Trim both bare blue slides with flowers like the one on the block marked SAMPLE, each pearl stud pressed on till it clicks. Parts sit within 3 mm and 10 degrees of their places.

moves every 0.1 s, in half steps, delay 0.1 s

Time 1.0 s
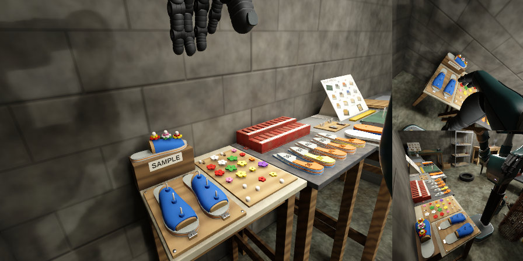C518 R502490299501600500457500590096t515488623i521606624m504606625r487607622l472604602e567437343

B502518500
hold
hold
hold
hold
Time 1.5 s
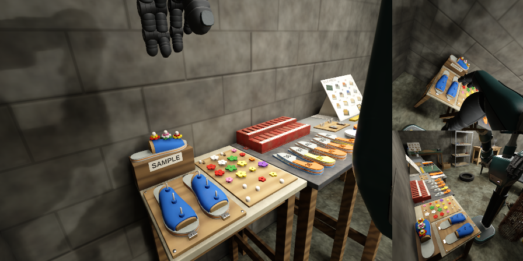C518 R497490297500600500457500590096t515488623i521606624m504606625r487607622l472604602e559437340

hold
hold
hold
hold
hold
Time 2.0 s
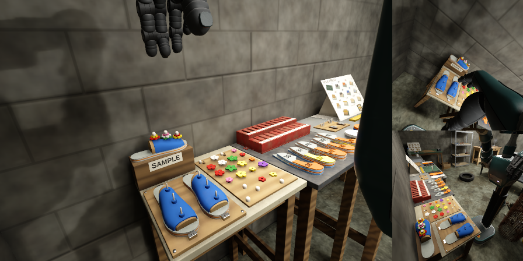C518 R497490297500600500457500590096t515488623i521606624m504606625r487607622l472604602e559437340

hold
Ri501500500r500494501l500499500
Ri502500500m501500500r500467498l502482507
Rm502500500r502438474l505451500
Ri502500500m502500500r502444453l507437475
Rr503468451l505454452
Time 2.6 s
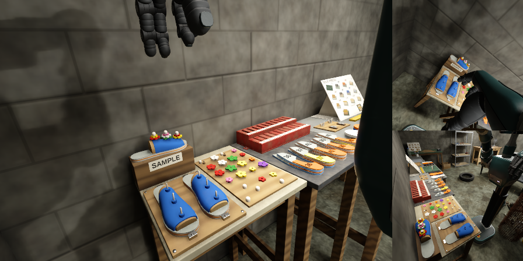C518 R497490297500600500457500590096t515488623i523605624m505606625r487557610l474570608e559437340

Rr502492471l503482460
Rr500499490l501500479
Rl501501496
R505500507t500505501i500492501m500495500r500501496l500501497e508496503
R511500524500502500500t500510501i500486501m500489500e527486508
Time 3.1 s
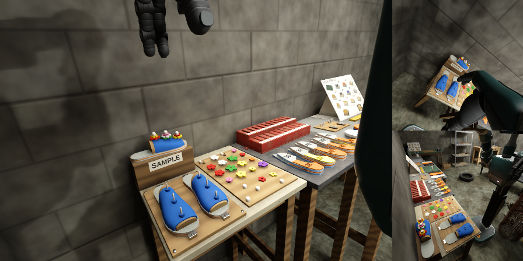C518 R497490297500600500457500590096t515488623i524605624m506606625r490540570l479538562e559437340

R519504544t500511501i500486501m500488500e553476512
R529510566500504500500t500513500i500489500m500488500e561484530
R536518582500506500500t500512500i500489500m500488500e557504556
R538526595500506500500t500513500i500489500m500488500
R537532599500506500500t500514500i500489500m500488500
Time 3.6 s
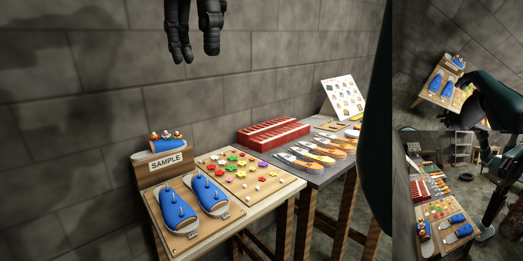C518 R503493313500600500460500592065t515506624i524584626m506588625r490540566l478539560e570434346

R539536599502506499500t500511500i500495500m500489500
R540538596502506499500t500503500i500495500m500495500
R539540592500506500500t500502500i500498500m500496500
R537542593500508500500i500497500
R535544594502508499500t500508499i499495499m500495499r500500498l501500498
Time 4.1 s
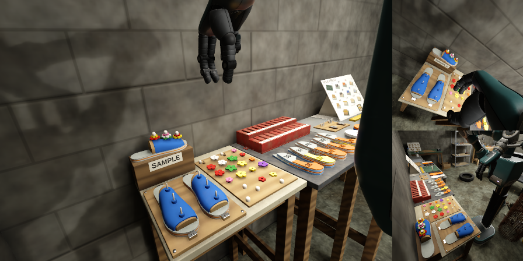C518 R512502338500600499465501594044t515517624i524575626m506576625r490540566l478539560e585443364

R534548592502506499500t499500500i500499500m500499500r500499500l501500500
R535550589502506499500t500501500i500501500r500500501e563544540
R534554588502506499500t500498500r500500501l500500501e561544534
R534556586502506499500e558548531
R534560586500506500500e557552530
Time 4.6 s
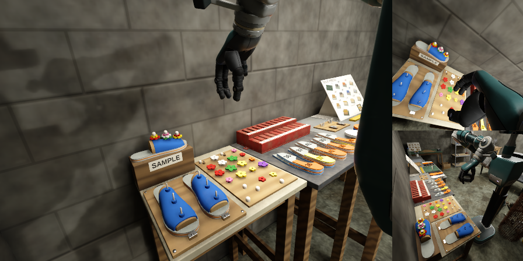C518 R521515362500600500470500596040t515519624i524574626m506574625r490540566l479539560e601454375

R533564584500508500500
R531568580
R529574575503506501500
R528578573503506501500
R526582569502508499500e531550515
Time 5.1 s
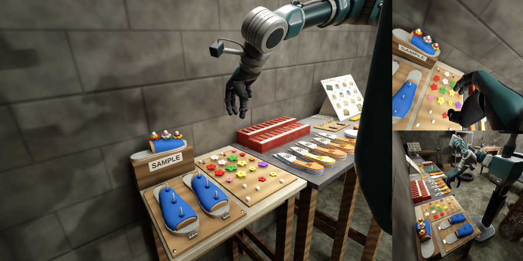C518 R529532384500600499476501597040t515519624i524574626m506574625r490540566l479539560e614468382

R526586563502508499500e523548512
R522590554502506499500e516550512
R518596547501506502500e510556513
R515602539501506502500e504556514
R513602529500506500500e492556512
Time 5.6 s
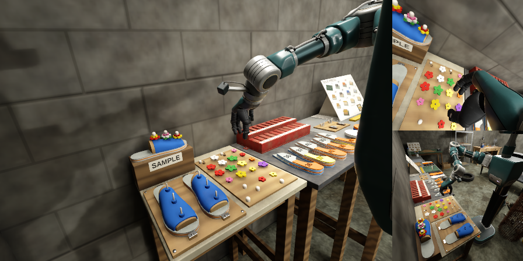C518 R535555399500600499481501598040t515519624i524574626m506574625r490540566l479539560e619481385

R507594516502506499500e488554512
R503580507e484546509
R501562502
R502542499500502500500
hold
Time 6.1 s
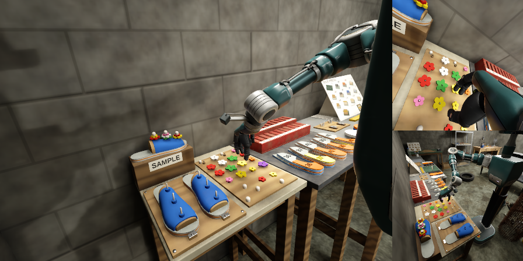C518 R537575403500600500485500599040t515519624i524574626m506574625r490540566l479539560e616493388

R498504496
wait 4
R498498496
hold
hold
hold
R493514499
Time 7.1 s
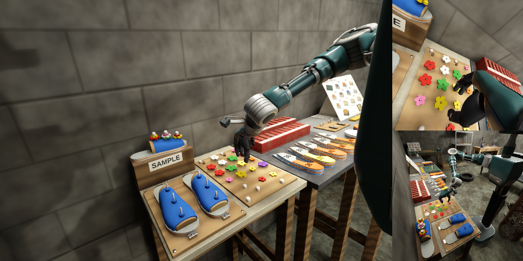C518 R537578403500600499486501599040t515519624i524574626m506574625r490540566l479539560e616494388

R487534501
R487552501
R496558500e482532504
R499558498e485530505
R501552497
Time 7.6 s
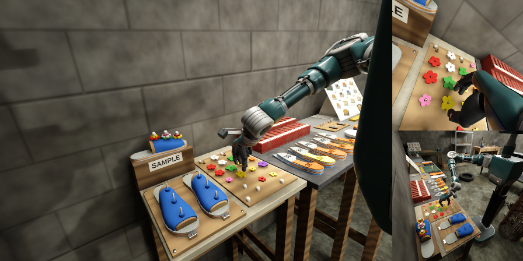C518 R535588404500600499486501599040t515519624i524574626m506574625r490540566l479539560e612500389

R500536496
R500520496
hold
R499502498
hold
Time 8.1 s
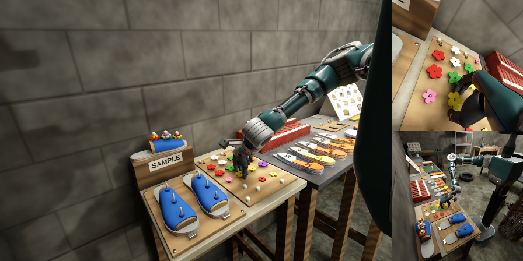C518 R535595404500600499486501599040t515519624i524574626m506574625r490540566l479539560e610505389

Rt500505501i500494500m500494500
Rt500511501i500488500m500489500
Rt500512500i500488500m500489500
Rt500503499i500499499m500499499
Rt501507497i499499498m500499498r500500498l500500498
Rt501511497i499497498m500498498r500500497l501500497
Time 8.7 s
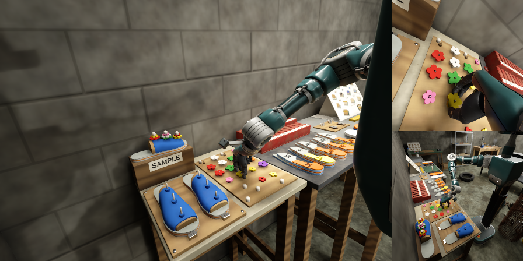C518 R535595404500600499486501599030t515523625i524569626m506568626r490540566l479539560e610505389

Rt501510498r500500497
Ri499494499m500495498r500500497l501501497
Rr500500497
Rr500500497l500500498
Rm500496499r500500497l500500498
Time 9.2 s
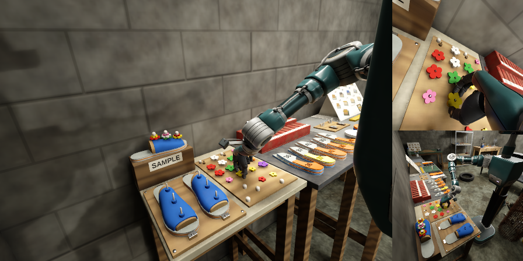C518 R535595404500600499486501599029t515524624i524569625m506568625r490540562l479540555e610505389

R499488498
R498468496502502499500t501509498r500501497l500501498
R487448486502508499500e492474501
R468436466500514500500
R448436446501518502500r499501498l500501498
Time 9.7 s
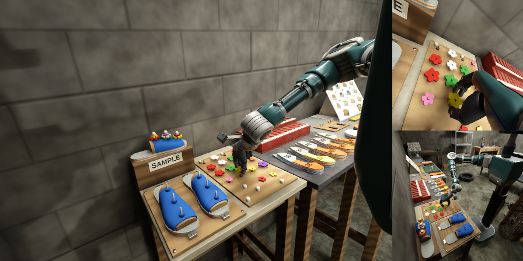C518 R534588402500600500489500599029t515525624i524569625m506568625r490541558l479540553e610502389

R434446431500522500500e419484501
R426456421500522500500e400488496
R420464417500522500500r500502499e388496488
R419472416500524500500e387504482
R419478416500524500500e382514471
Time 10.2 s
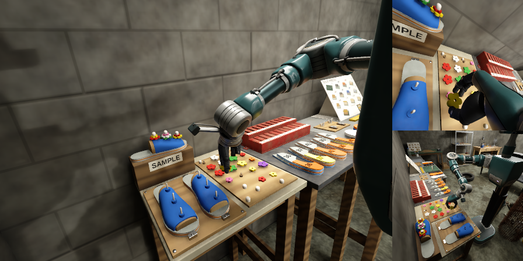C518 R516576384499600500508500600029t515525624i524569625m506568625r490542556l478541551e589498389

R419484416502522499500e386518465
R420488413500522500500e387520456
R418490414500522500500e394538448
R418498414500522500500e404572442
R422502418500522500500e413574436
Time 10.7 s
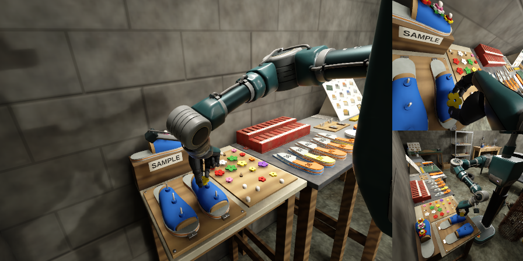C518 R496573363500600500528500596029t515525624i524569625m506568625r490543556l478541551e561503379

R431510423500520500500e423554434
R448520442501516502500
R469530465501510502500
R490528487e487530481
R498516496
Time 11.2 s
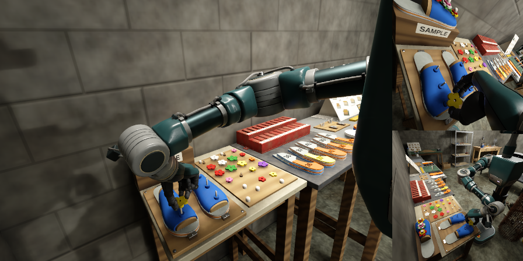C518 R482577348500600501541500591029t515525624i524569625m506568625r490543556l478541551e543517365

R502504499
hold
hold
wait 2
R504500500
hold
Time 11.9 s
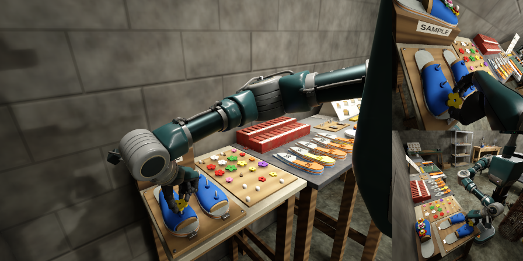C518 R482578348499600500541500591029t515525624i524569625m506568625r490543556l478541551e543519364

hold
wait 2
R499502498
R497506499
R497510499
R499512498
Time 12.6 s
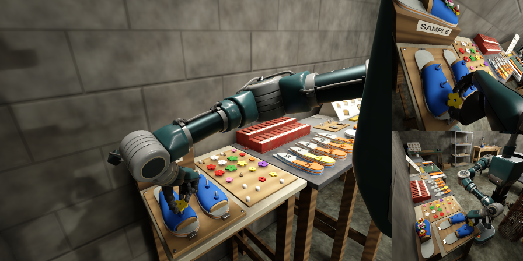C518 R482579349500600500541500591029t515525624i524569625m506568625r490543556l478541551e543519364

R501512497e500516496
R501512497e503518497
R502512499e503518497
R502512499e501514497
R502512499e501514497
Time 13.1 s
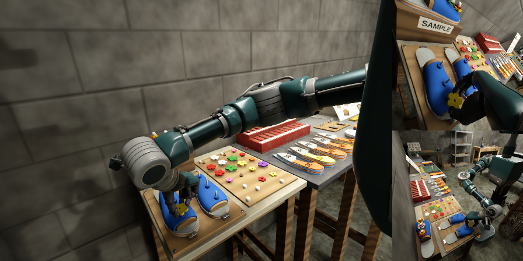C518 R482583349500600500541500591029t515525624i524569625m506568625r490543556l478541551e544523363

R502512499e500514496
R502508499
hold
hold
hold
R501498497t501506499i499496500m500497500
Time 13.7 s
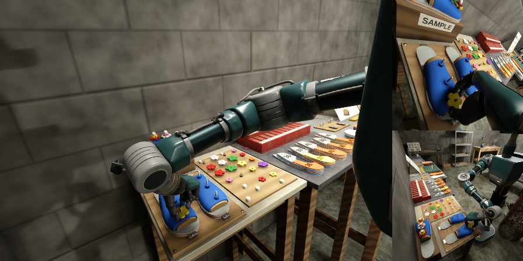C518 R482585349499600500541500591029t515525624i524569625m506568625r490543556l478541551e544525363

R501496497t500502500i500499500m500499500
Rt500499500i500501500m500501500
R502494499t500499500
R502480499t500498500i500502500m500502500
R503464501t500498500i500503500m500503500e497472508
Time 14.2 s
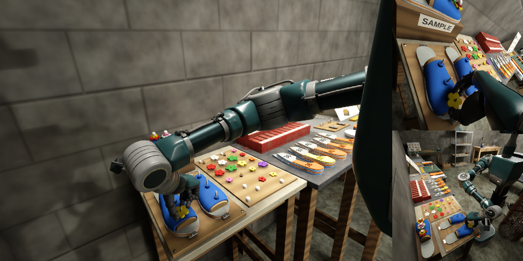C518 R482584349499600500541500591032t515523624i524570626m506570625r490543556l478541551e544525363

R512450517500496500500t500497500e508460523
R523444538500492500500t500498500r500499501l500499501e529450542
R540452565500488500500t500497500i500502500m500503500r500499502l501498503
R550468583500486500500r500498506l500498505
R556484593499486498500r500499504e579458561
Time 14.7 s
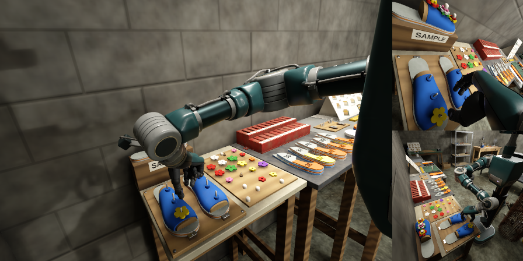C518 R487572358499600501535500594039t515519624i524574626m506574625r490542557l478540553e549516370

R556492593499484498500i500501500r500497504l500500502e579446555
R556494593502484499500r500498503l500501503e582458547
R556498593500484500500r500499503e588478540
R556504593500486500500r500500502e590486535
R556508593500486500500r500500502l501500501e585486528
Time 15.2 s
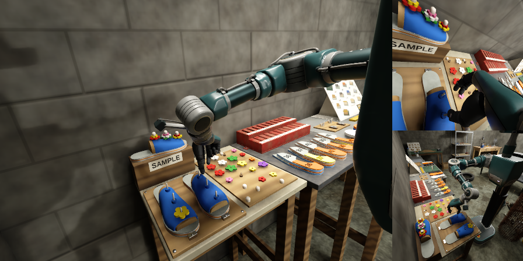C518 R501571383500600500522500598041t515518624i524575626m506575625r490539564l478540558e571506384

R554508592500486500500r500500502e582488523
R554508592502484499500r500501501l501500501e582502516
R556512591502484499500r500501501l500499501e582512512
R556516591500486500500e578508507
R554520592500486500500e570506504
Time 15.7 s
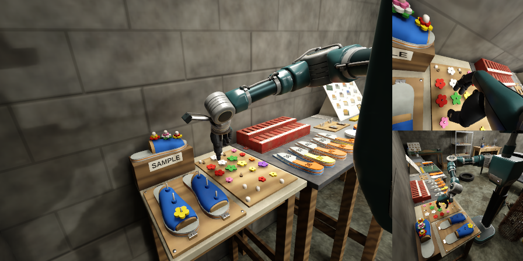C518 R516574407500600500509500600041t515518624i524575626m506575625r490540566l479539559e592505389

R553520590500486500500e562506501
R554526588502484499500e556508499
R553528586503484501500e551512497
R547534576501486502500e536512497
R538540562500490500500e523520497
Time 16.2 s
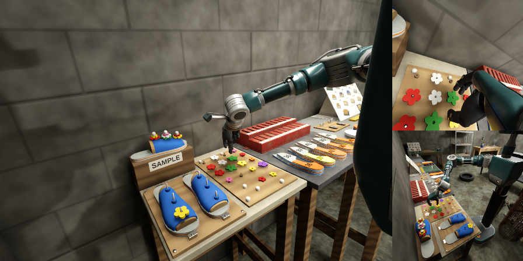C518 R529580430500600500496500600041t515518624i524575626m506575625r490540566l478539559e608507389

R521540539502492499500e512520497
R509536516
R501522502
R500508496500500500500
hold
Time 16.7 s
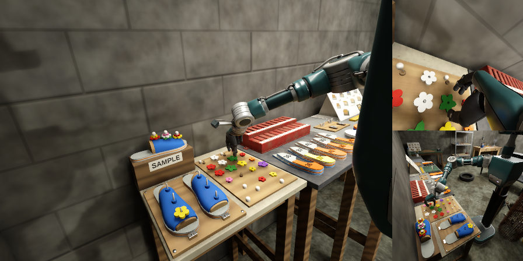C518 R533589438500600500491500600041t515518624i524575626m506575625r490540566l478539559e611511389

R499498498
hold
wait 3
R498498496
R498498495
hold
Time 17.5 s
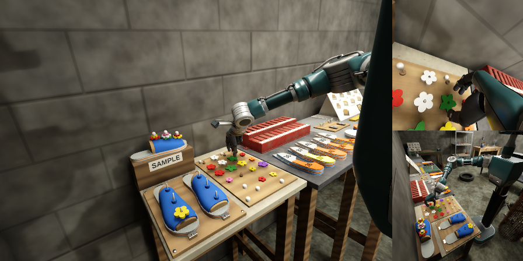C518 R533589438500600500491500600041t515518624i524575626m506575625r490540566l478539559e611511389

hold
hold
R497510499
R497522499
R497530499
R499526498
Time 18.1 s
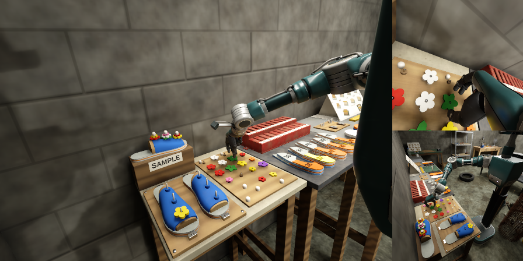C518 R533591438500600500491500600041t515518624i524575626m506575625r490540566l478539559e610512389

R501518497
R501510497
hold
hold
hold
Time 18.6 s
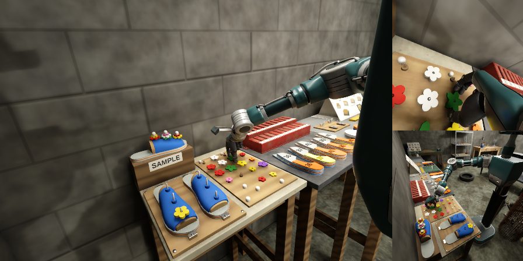C518 R533595438500600500491500600041t515518624i524575626m506575625r490540566l478539559e609515389

Rt500506500i500494500m500494500
Rt500511500i500488500m500489500
Rt500512500i500487500m500488500
Rt500502499i499499499m500500499
Rt501506498i499500498m500501498r500500499l501500499
Rt502509497i498499498m500501498r500500497l501500497
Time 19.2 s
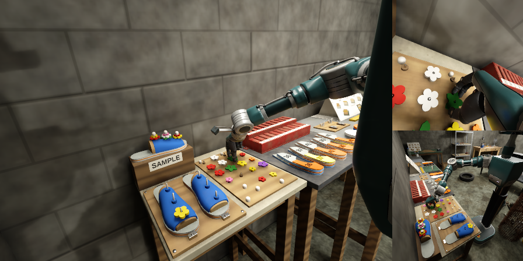C518 R533595438500600500491500600028t514523625i525567626m506567626r490540566l478539559e609515389

Rm500498499
Rt501509498i499494499m500495499r500500497
Rr500500497l501500498
Rl501501498
Rm501496499r500500497l501501498
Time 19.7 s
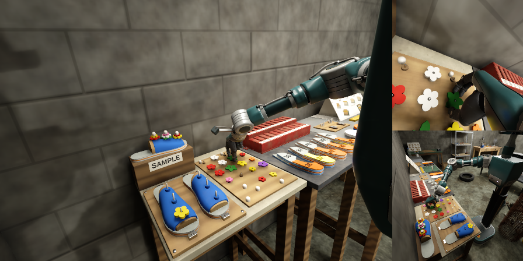C518 R533595438500600500491500600031t515524624i524570625m505569625r490540562l479539556e609515389

R499488498r500500497l500500498
R498470496
R488450483r500501497l500500498e505470502
R473440464
R456440441500498500500
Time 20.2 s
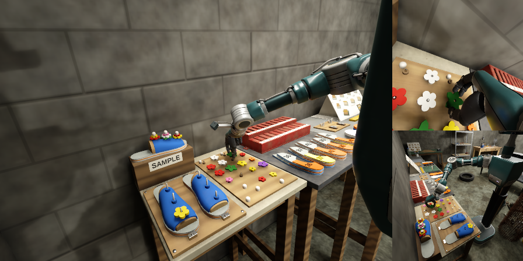C518 R532589436500600500491500600031t515524624i525570625m506569625r491540558l479540553e610512389

R445448424t500509498r499501499l500501499
R439456416500498500500e464484503
R434464411500498500500e451486502
R434470411500498500500r500502499l500501499e444484501
R434474409
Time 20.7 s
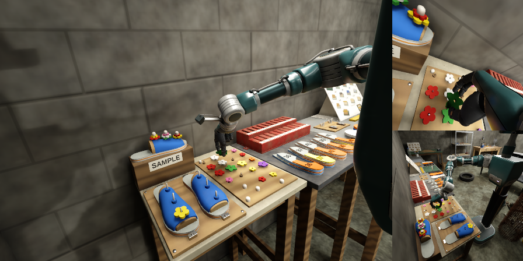C518 R517577416500600501489499599031t515523624i525570625m506569625r490541557l479541551e603506390

R435476408500498500500
R435478406
R433482407e427498488
R432484405498498501500e418494484
R433486407
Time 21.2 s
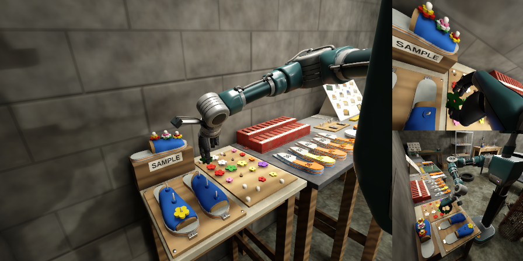C518 R501572394499600500488499599031t515523624i525570625m506569625r490543556l478542551e586505388

R433488407
R433488407500498500500
R432494405
R436500410500498500500
R442506418500498500500e430540456
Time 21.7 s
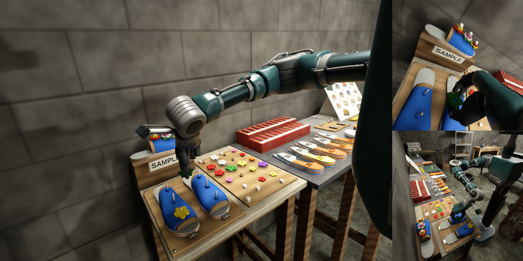C518 R484569370500600500487500599031t515523624i525570625m506569625r490543556l478542551e565506381

R457516438e456558465
R475528463e475558474
R492528486
hold
R502502499
